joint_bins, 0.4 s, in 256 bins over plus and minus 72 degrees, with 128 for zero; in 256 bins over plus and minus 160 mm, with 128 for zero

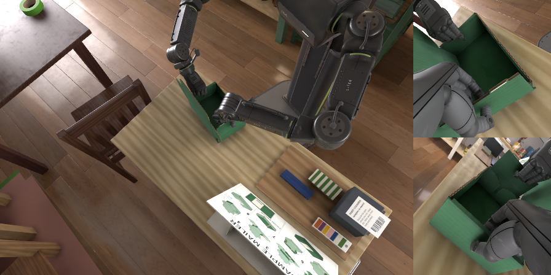R joints 57 41 -76 87 104 -56 -64, 487 -92 41, 0 11 -99, -7 99 11, 0, tips 14 30 104, 14 46 103, 5 39 50, -8 36 47, -18 35 43. L joints 76 40 -88 99 86 -68 -26, 481 115 99, -4 32 -95, -11 94 33, 0, tips 14 -26 92, 17 -37 89, 6 -38 53, -8 -36 53, -18 -35 43. Torso joints 732. Base. Camera 703 516 1071, -11 -38 -92, -85 52 -11

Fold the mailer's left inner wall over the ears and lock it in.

128 128 128 128 128 128 128 1 128 128 128 128 128 128 128 128 128 128 128 128 128 128 128 109 150 143 127 158 149 87 15 128 131 128 128 125 129 128 127 128 128 127 128 128 128 128 128 128 128 128
